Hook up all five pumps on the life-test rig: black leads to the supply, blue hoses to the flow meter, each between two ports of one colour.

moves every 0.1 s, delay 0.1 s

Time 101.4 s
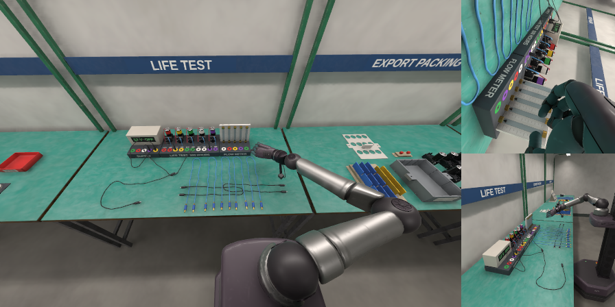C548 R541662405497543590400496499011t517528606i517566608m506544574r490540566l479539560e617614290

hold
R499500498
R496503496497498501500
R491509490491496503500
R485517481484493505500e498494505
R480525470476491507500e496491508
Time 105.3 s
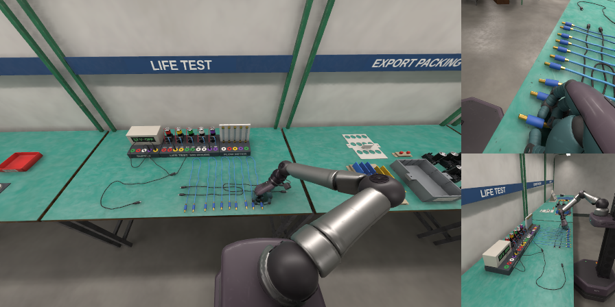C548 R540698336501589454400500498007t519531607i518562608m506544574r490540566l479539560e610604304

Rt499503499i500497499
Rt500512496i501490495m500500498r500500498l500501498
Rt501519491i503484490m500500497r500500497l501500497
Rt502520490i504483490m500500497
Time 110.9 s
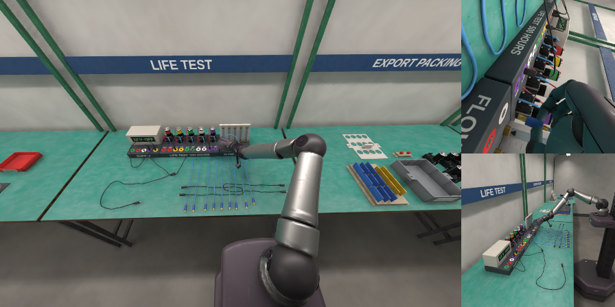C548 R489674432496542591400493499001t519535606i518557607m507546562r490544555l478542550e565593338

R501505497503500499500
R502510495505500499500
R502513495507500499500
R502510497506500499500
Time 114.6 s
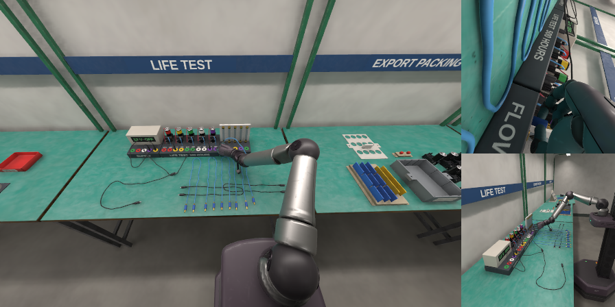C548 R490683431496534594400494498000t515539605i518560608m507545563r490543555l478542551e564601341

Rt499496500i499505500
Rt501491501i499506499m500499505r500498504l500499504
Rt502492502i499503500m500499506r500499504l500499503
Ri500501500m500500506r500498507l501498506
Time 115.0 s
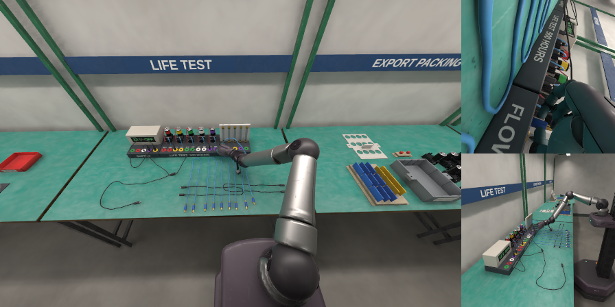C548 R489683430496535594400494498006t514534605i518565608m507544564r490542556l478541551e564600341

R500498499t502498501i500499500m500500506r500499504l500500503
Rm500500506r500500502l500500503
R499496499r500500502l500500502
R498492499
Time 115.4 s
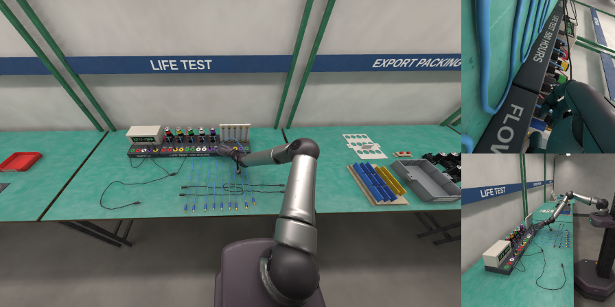C548 R489683430496534594400494498011t517529606i517566608m507544572r490541562l478540556e564600341

R498487499r500500502
R499487499r500500502l501500501
R500490500r500500502
R500494500
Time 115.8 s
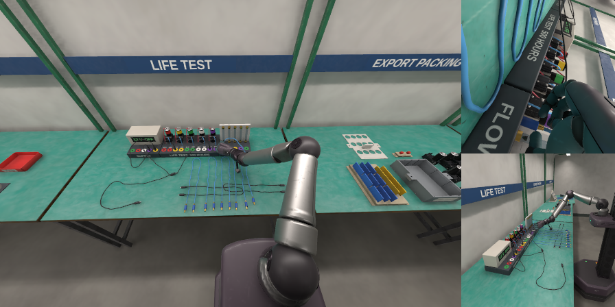C548 R489680430496534594400494498011t517529606i517566608m507544574r490541564l478540558e563597340

Rl500499501
R500498499
hold
hold
R501496490
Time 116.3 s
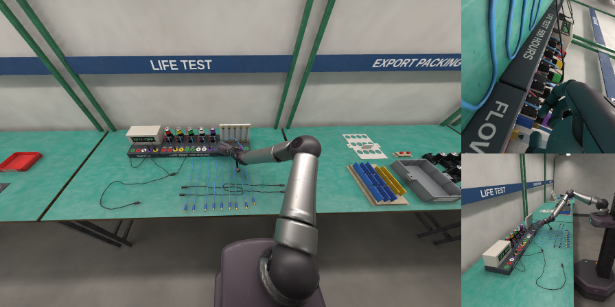C548 R488679430496534594400494498011t517529606i517566608m507544574r490541566l479539559e563597340

R501492480
R502485469e507479491
R502481462
R502476458
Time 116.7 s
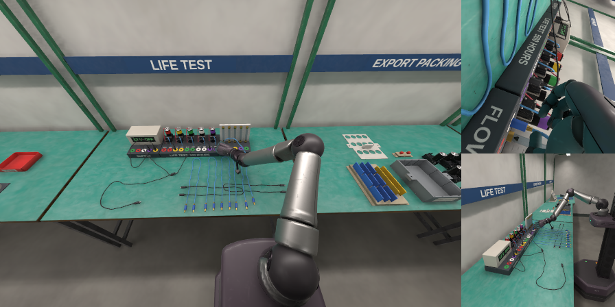C548 R488676425496534594400494498011t517529606i517566608m507544574r490541566l478539560e564592338

R501473456
R501471458
R502471462
R501479475e503478486
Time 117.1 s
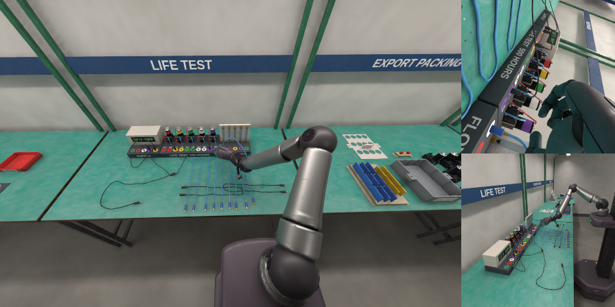C548 R489667410496534594400494498011t517529606i517566608m507544574r490541566l478539560e565580333

R500489487
hold
hold
hold
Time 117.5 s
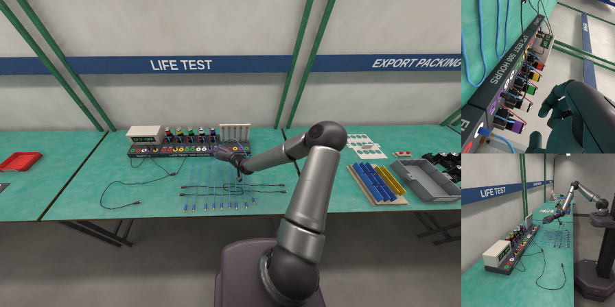C548 R489662404496534594400494498011t517529606i517566608m507544574r490541566l478539560e566574329

hold
R501500499
R501501500500499502500e498500501
R501502500499499503500e496500502
R500502500499498505500e494499503
R499503499498497506500e492499503
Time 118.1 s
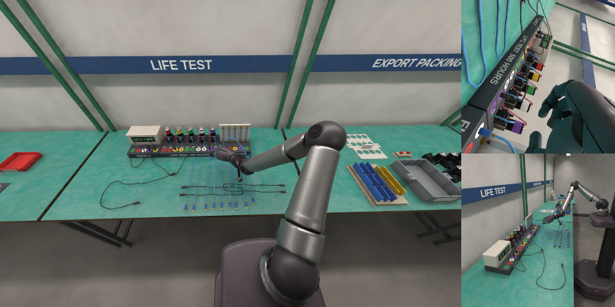C548 R489663404495535594400493497011t517529606i517566608m507544574r490541566l478539560e565574329

R499505497497495507500e490499503
R498506496495494508500e489499503
R498507494493492509500e488499504
R498509491491491509500e486499504
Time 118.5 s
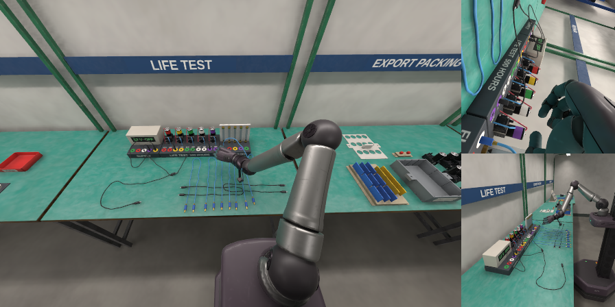C548 R488665403488537592401484493011t517529606i517566608m507544574r490541566l478539560e562574330

R498511487489489509500e484498504
R498514483487487509500e483499504
R500515480484486508500e482499505
R502518475480485506500e482499504
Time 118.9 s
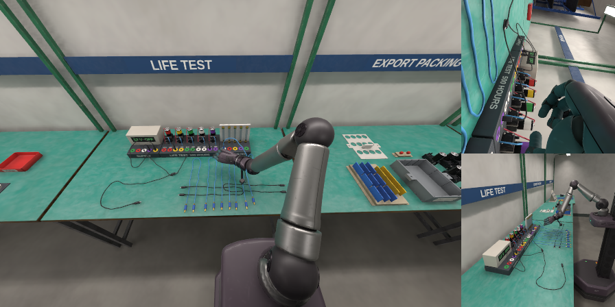C548 R486669400472546584405472483011t517529606i517566608m507544574r490541566l478539560e557573332

R506520470476484503500e480499504
R511522466473483500500e480499503
R517522463470484497500e480498503
R523522461467485494500e480498502
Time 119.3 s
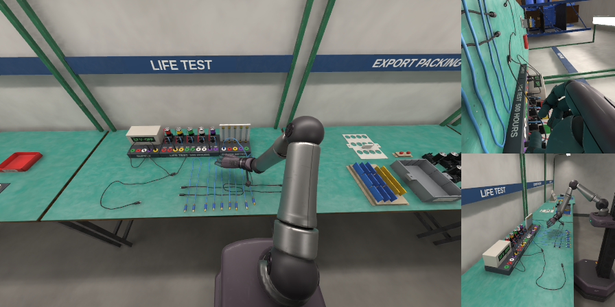C548 R487676389455563563411461475011t517529606i517566608m507544574r490541566l478539560e551572333

R528520460466487491500e480499502
R534518459465489487500
R538515461466491484500
R542512463467493481500
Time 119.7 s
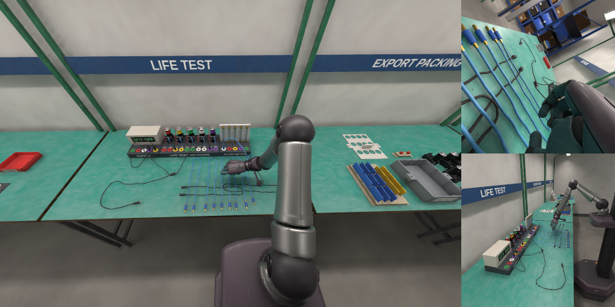C548 R496685374454585525412459476011t517529606i517566608m507544574r490541566l478539560e544572334

R544508466468495479500
R545503469470497478500e485499500
R543500474474499478500e488499500
R541497478477500479500e489499499
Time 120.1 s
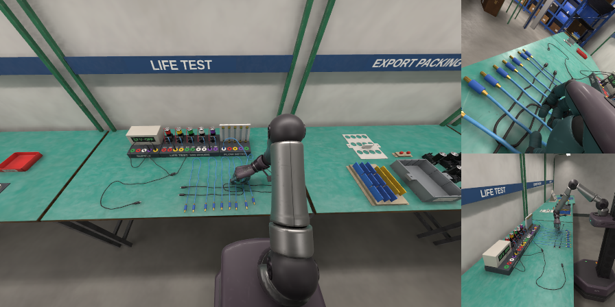C548 R511689360474596486405472483011t517529606i517566608m507544574r490541566l478539560e538571334

R536495482481501481500e489500500
R530494485484501483500e490500500
R524494488488501486500e492500500
R517496492491501490500e494501500
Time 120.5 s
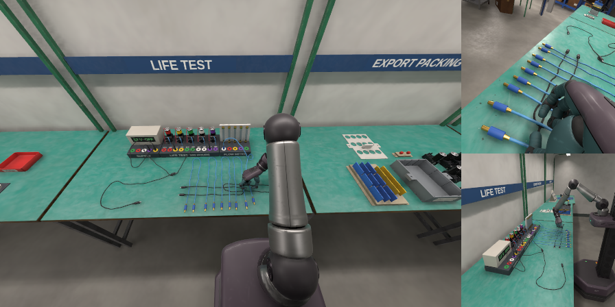C548 R525687352496593463401491489011t517529606i517566608m507544574r490541566l478539560e534571333

R511497495495501494500e497501500
hold
R502499498499500499500
hold
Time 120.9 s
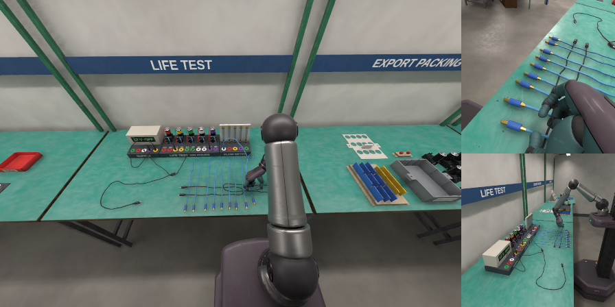C548 R530686350504589455400499490011t517529606i517566608m507544574r490541566l478539560e533570333

hold
R501501498
R501506487500499500500
R501514476501498500500
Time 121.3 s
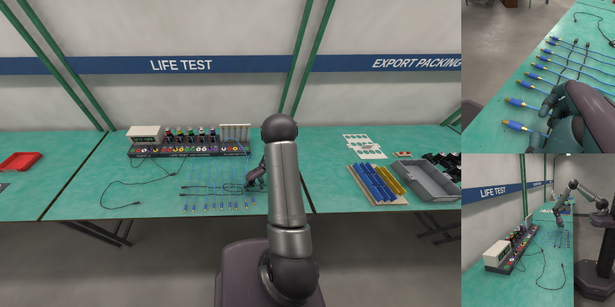C548 R530686349504589455401500490011t517529606i517566608m507544574r490541566l478539560e533571333

R500523475
R500529483
R500528492500499500500
R501523496
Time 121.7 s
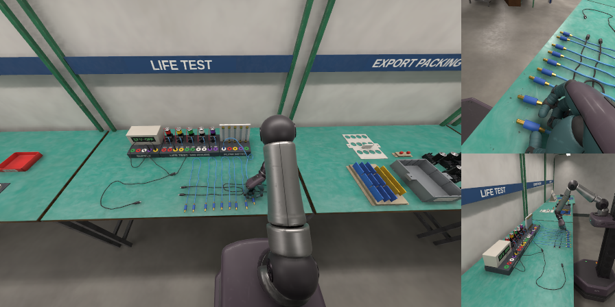C548 R530694343505589455401500488011t517529606i517566608m507544574r490541566l478539560e533573335

R501513498
hold
R500504499t500505501i500495501
hold
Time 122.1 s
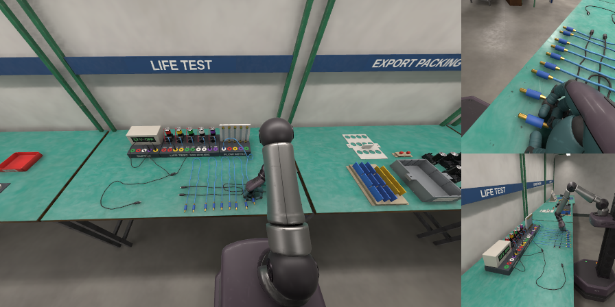C548 R530698342505589455401500488011t518529606i518566607m507544574r490541566l478539560e533577337

hold
Ri500495500
Ri500495500
Ri501495500
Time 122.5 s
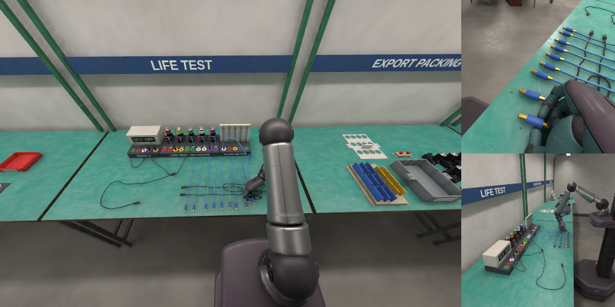C548 R530698343505589455401500488007t519531607i518563608m507544574r490541566l478539560e533577337

Rt499498500i501495500
Ri501495500
R502504498i500495500
Rt499503499i500497499
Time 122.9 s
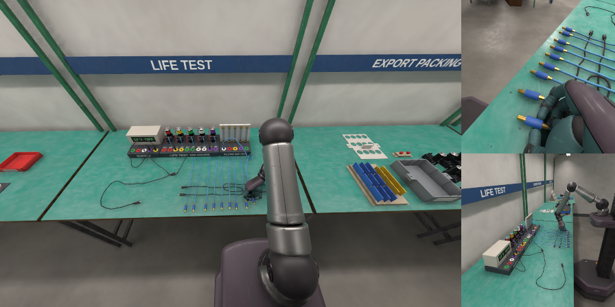C548 R530698343505589455401499488007t519530606i519560608m507544574r490541566l478539560e533577337

Rt499512495i501490495m500500498r500500498l500501498
Rt501520490i503483490m500500497r500500497l501500497
Rt501520489i504483489m500500497l501501497
Rt501519490i503484490m500500497r500500497l501501498
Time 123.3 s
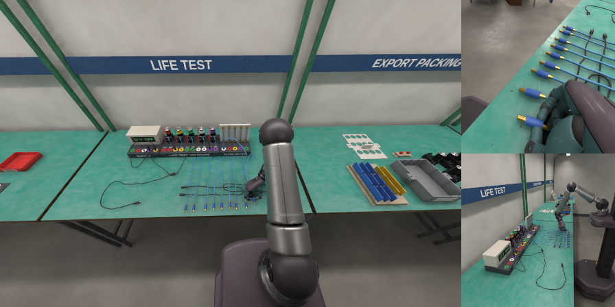C548 R530699342505589455401500488001t519534605i519557606m507544572r490541563l479539557e533577337

Rt501519490m500500497r500500497l501500498
Ri504483490m500500497l500500498
Rt501519489m500500497r500500497l500500498
hold
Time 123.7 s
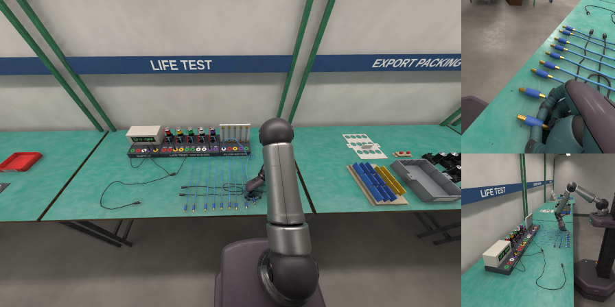C548 R530698342505589455401500488000t519535605i519557606m507544568r490540560l479540555e533577337

R500502498i504482489m500500497r500501497l500501498
R500496498
R500489498m500500497l500501498
R500477498t501519488m500501498r499501498l500501498
R501466499t500515491i503485491m500501498e500474485
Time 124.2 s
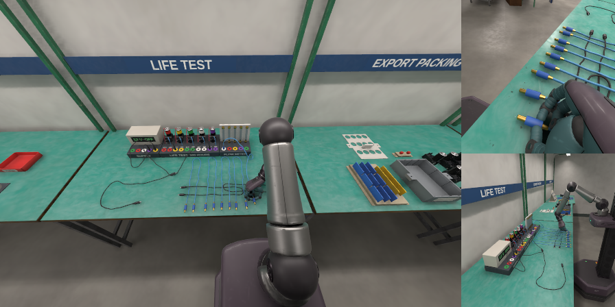C548 R530697342505589455401500488000t519535606i519557607m507544565r490541557l479541552e533576336

R501456499t500511494i502489494m500501498l500501498e500469480
R501453499t500508496i502492496r500501499
R500465499
hold
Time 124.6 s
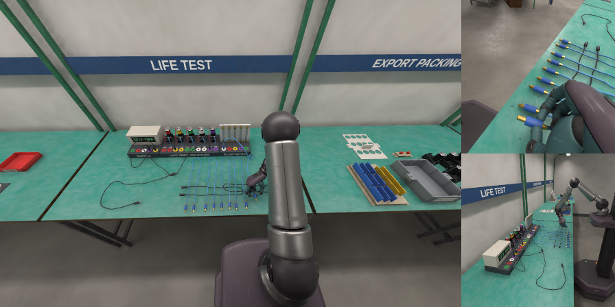C548 R530684342506589456401500488001t519535606i519557607m507545562r490542556l478542550e532566330

hold
R501499499
hold
hold
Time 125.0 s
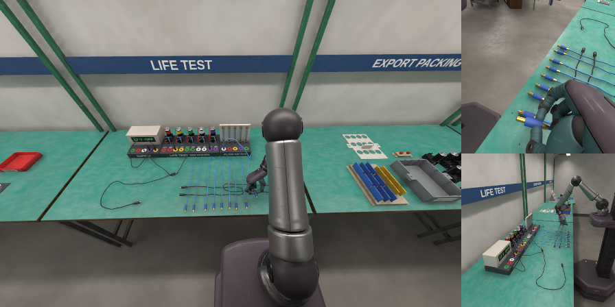C548 R530680342506589455401500488001t518535606i520557607m507545562r490543555l478542550e532563328

hold
hold
R501500500
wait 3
B500501500
B500505500
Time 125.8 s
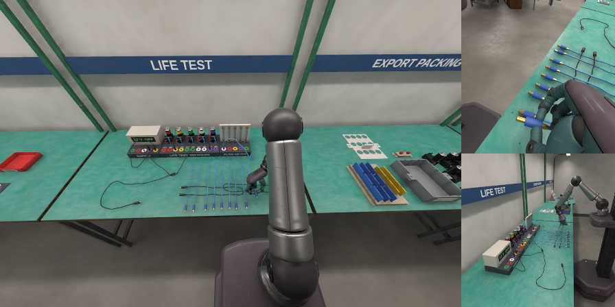C548 R530680342506589455401500488001t518535606i520557607m507545562r490543555l478542550e532563328

B500514500
B500525500
B500535500
B500543500
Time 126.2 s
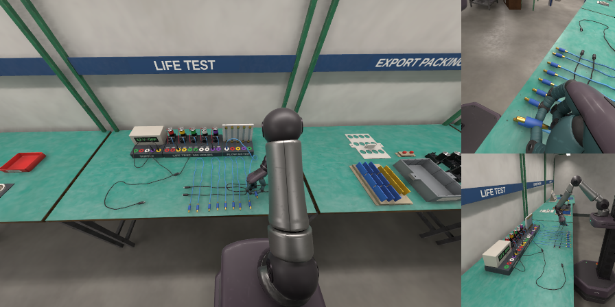C548 R530680342505589455401500488001t518535606i520557607m507545562r490543555l478542550e533563328

B500550501
Rt501508495i500492495m500500501l500500501 B500556501
B500561500
B500565500
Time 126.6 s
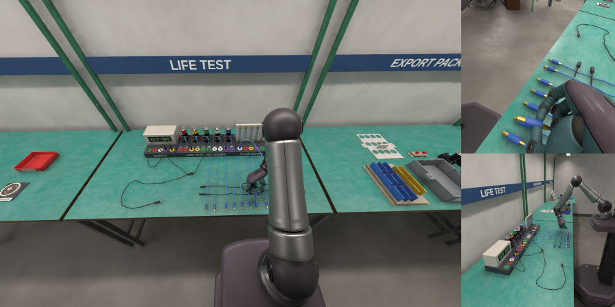C548 R530680342505589455401500488001t519535606i519557607m507545562r490543555l478542550e535563328

B500568500
B500568501
B500567500
B500564500
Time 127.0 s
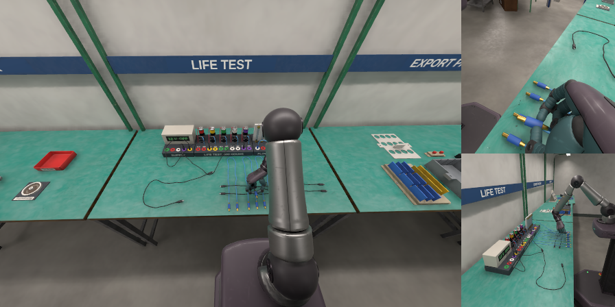C548 R530680342506589455401500488001t519535606i519557607m507545563r490543555l478542551e536563328

B500561500
B500555501
B500549501
B500541500
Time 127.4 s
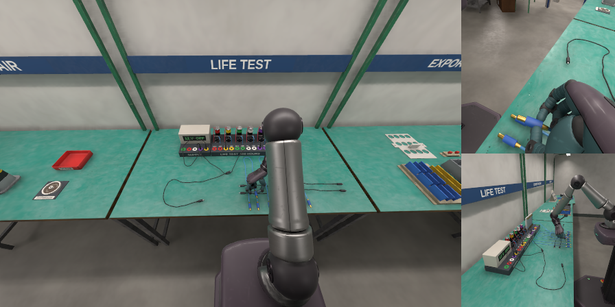C548 R531680342506589455401500488001t519535606i519557607m507545563r490543555l478542551e535563328

B500532500
B500523500
B500513500
hold
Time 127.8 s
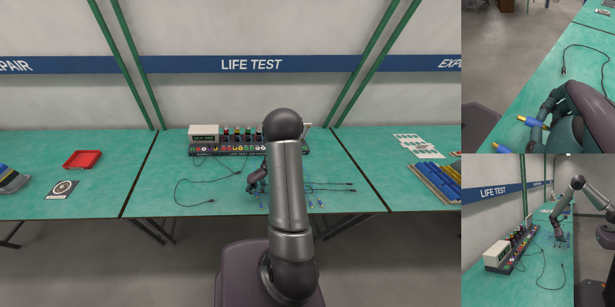C548 R531680342506589455401500488001t519535606i519557607m507545563r490543555l478542551e533563328

hold
B500500500
R500498501502500500500
R502490506508502501500
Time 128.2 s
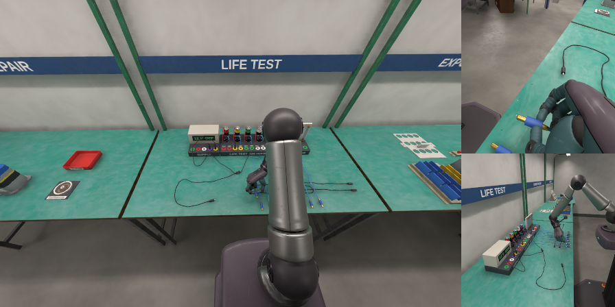C548 R530680342506589455401500488001t519535606i519557607m507545563r490543555l478542551e532563328

R506482513515504503500
R509478519520505503500
R510479523521505503500
R511482526522505503500
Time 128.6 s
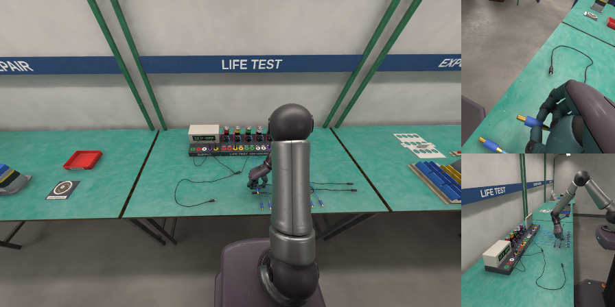C548 R532675348502596471400499492001t519535606i519557607m507545563r490543555l478542551e534557323

R513484528522505503500
R514486530522505503500
R515487531522505502500
R516490533522505502500
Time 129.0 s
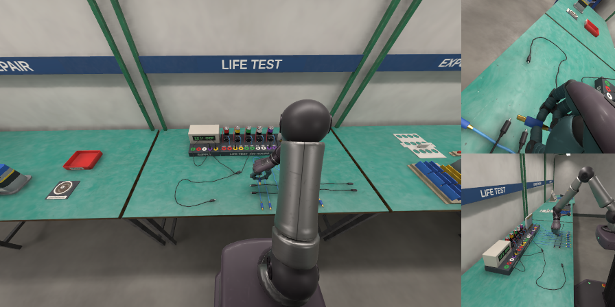C548 R536669359498600497400498498001t519535606i519557607m507545563r490543555l478542551e538551316

R516492535522505501500
R516494537522505501500
R516496539522505501500
R517498540523505501500
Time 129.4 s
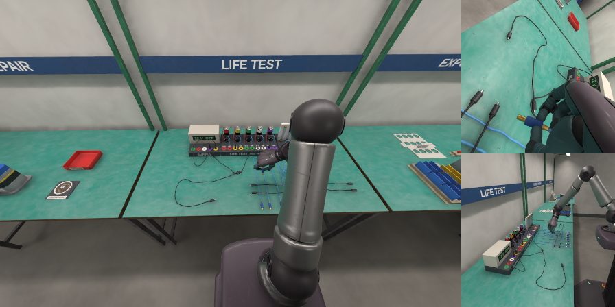C548 R542667373497597523400496503001t519535606i519557607m507545563r490543555l478542551e543550314

R516499541523505501500t502510495i502491495
R516501542523505500500t502512494i502490494
R515502543522506500500t502514493i503488493
R515504544522506499500t501516492i503486491e522516512
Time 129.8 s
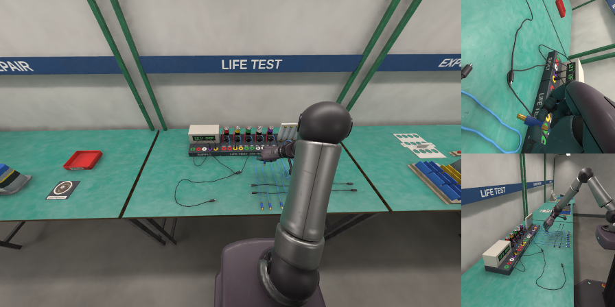C548 R548666389499587549400494508001t520535606i519557607m507545563r490543555l478542551e549552316

R513505545522505499500t501517490i504484489
R512507545523505499500t501519489i504482488
R511508546523505499500
R510509546523505499500t501520488i504481487
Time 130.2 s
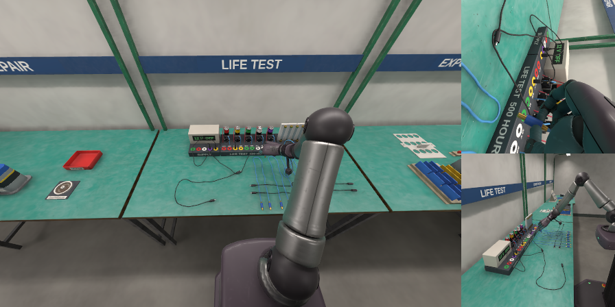C548 R553668405504572570401493513000t520536606i519557607m507545563r490543555l478542551e556559321

R508510546522505498500
R506511545522505498500
R503511544520505498500
R501510538515503498500
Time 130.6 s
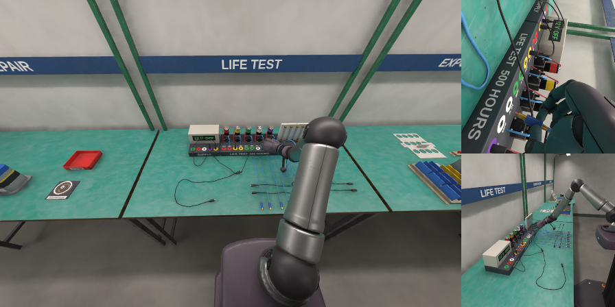C548 R556671422510551585402491517000t520536606i519557608m507545563r490543555l478542551e562570328

R500508530509502499500
R499505517
R499502507t500518489i504482489
Rt500514492i503486492m500500499r500501499
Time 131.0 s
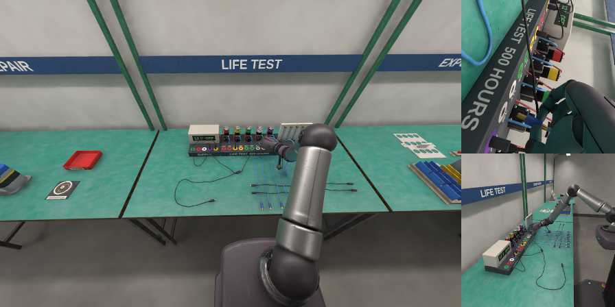C548 R557674432513542590402491518000t520536606i519557608m507545563r490543555l478542551e563579333

Rt499510495i502490495l500500499
Rr500501500
Rl501500500
hold
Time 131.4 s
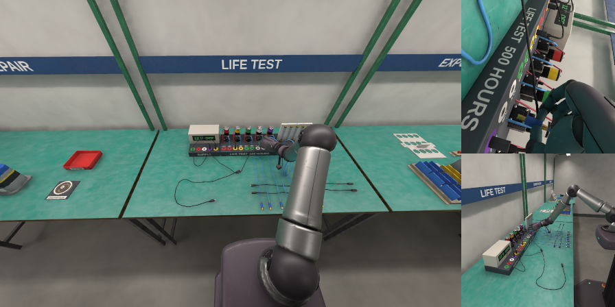C548 R557674433513542590402491518001t519536606i519557608m507545562r490544555l477542550e563580333

R499499499
hold
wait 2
R500503498501500498500
R500507497502500496500
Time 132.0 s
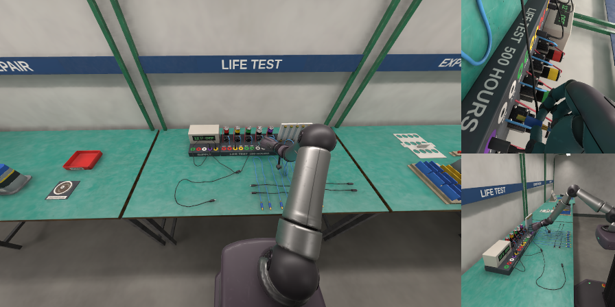C548 R556674433513542590402491518001t519536606i519557608m507545562r490544555l478542550e563580333

R499509496503500495500
R499508497503500496500
hold
R500502498
